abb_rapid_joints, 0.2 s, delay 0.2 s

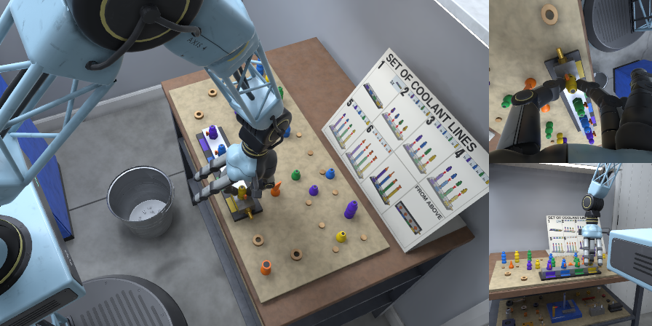R joints 20 40 18 121 -16 30 -140, 570 -21 80, -13 7 -99, -86 49 15, 15, tips 0 -20 175, 30 111 168, 0 18 177, -30 112 167. Torso joints 582. Base. Camera 298 -450 957, 30 47 -83, 84 -54 0
MoveAbsJ [19.7,39.7,18.5,120.8,-16.5,30.1,-139.5], vmax, fine, tool0;
g_MoveTo 14.9;
Set_thumb [0.0,-19.8,175.0];
Set_index [30.3,111.4,167.5];
Set_middle [0.0,18.4,177.4];
Set_ring [-30.3,111.7,167.3];
Set_torso [581.6];
Set_base [0.0,0.0,0.0];

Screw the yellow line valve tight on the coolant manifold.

MoveAbsJ [16.7,37.2,11.6,124.5,2.6,22.1,-112.2], vmax, fine, tool0;
g_MoveTo 0.3;
Set_thumb [0.0,6.7,162.1];
Set_index [30.3,98.8,175.0];
Set_middle [0.0,-21.8,154.2];
Set_ring [-30.3,98.5,174.9];
